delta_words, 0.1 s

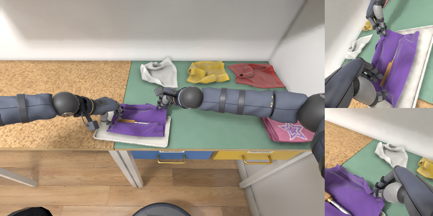R -8 537 432, -41 91 0, -8 -3 100, 0, tips 14 44 125, 22 54 127, 4 53 127, -13 47 122, -27 49 109. L -199 544 366, 0 100 6, -70 4 -71, 29, tips 15 -25 124, 21 -68 126, 4 -69 125, -12 -69 122, -28 -71 109. Base. Head 5 52. Camera 1401, 0 79 62, 100 0 0

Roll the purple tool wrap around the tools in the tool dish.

R right 0t504525490i498483493m501492496r500500500l500500500 L right 7 down 1 tipnear 1 ccw 9 tipright 1 close 1t500500500i500500500m500500500r500500500l500500500 B500500500
